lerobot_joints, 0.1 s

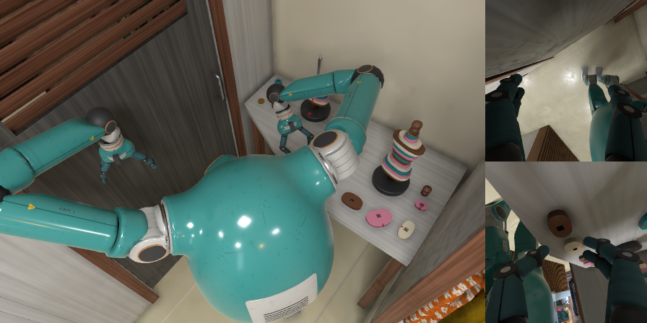R joints 69 66 -80 109 -77 97 -31, 274 -282 60, -58 -14 -81, 1 -99 16, 52, tips 0 -35 145, 12 34 147, -12 34 146. L joints 0 134 24 135 -55 69 -44, 278 282 285, 7 7 -100, -8 -99 -8, 126, tips 0 75 145, 12 -74 147, -12 -74 147. Torso joints 485. Base. Camera -387 74 1113, 55 -11 -82, -34 -93 -10
{"right_j1.pos": 69.2, "right_j2.pos": 65.9, "right_j3.pos": -79.7, "right_j4.pos": 108.6, "right_j5.pos": -76.6, "right_j6.pos": 97.0, "right_j7.pos": -31.2, "right_grip.pos": 41, "right_thumb_x.pos": 0.0, "right_thumb_y.pos": -34.9, "right_thumb_z.pos": 145.4, "right_index_x.pos": 11.5, "right_index_y.pos": 34.2, "right_index_z.pos": 146.7, "right_middle_x.pos": -11.5, "right_middle_y.pos": 33.8, "right_middle_z.pos": 146.2, "left_j1.pos": 0.0, "left_j2.pos": 134.3, "left_j3.pos": 23.8, "left_j4.pos": 134.6, "left_j5.pos": -54.8, "left_j6.pos": 69.4, "left_j7.pos": -43.5, "left_grip.pos": 100, "left_thumb_x.pos": 0.0, "left_thumb_y.pos": 75.1, "left_thumb_z.pos": 145.4, "left_index_x.pos": 11.5, "left_index_y.pos": -74.1, "left_index_z.pos": 146.5, "left_middle_x.pos": -11.5, "left_middle_y.pos": -74.1, "left_middle_z.pos": 146.5, "t1.pos": 485.4, "forward.pos": 0.0, "left.pos": 0.0, "turn_left.pos": 0.0}

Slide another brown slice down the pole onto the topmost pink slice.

{"right_j1.pos": 68.8, "right_j2.pos": 64.6, "right_j3.pos": -80.4, "right_j4.pos": 108.2, "right_j5.pos": -77.9, "right_j6.pos": 97.1, "right_j7.pos": -32.5, "right_grip.pos": 41, "right_thumb_x.pos": 0.0, "right_thumb_y.pos": -34.6, "right_thumb_z.pos": 145.3, "right_index_x.pos": 11.5, "right_index_y.pos": 33.8, "right_index_z.pos": 145.9, "right_middle_x.pos": -11.5, "right_middle_y.pos": 34.2, "right_middle_z.pos": 146.2, "left_j1.pos": 0.0, "left_j2.pos": 134.3, "left_j3.pos": 23.8, "left_j4.pos": 134.6, "left_j5.pos": -54.8, "left_j6.pos": 69.3, "left_j7.pos": -43.5, "left_grip.pos": 100, "left_thumb_x.pos": 0.0, "left_thumb_y.pos": 75.2, "left_thumb_z.pos": 145.4, "left_index_x.pos": 11.5, "left_index_y.pos": -74.1, "left_index_z.pos": 146.5, "left_middle_x.pos": -11.5, "left_middle_y.pos": -74.1, "left_middle_z.pos": 146.5, "t1.pos": 485.4, "forward.pos": -0.1, "left.pos": 0.0, "turn_left.pos": 0.0}
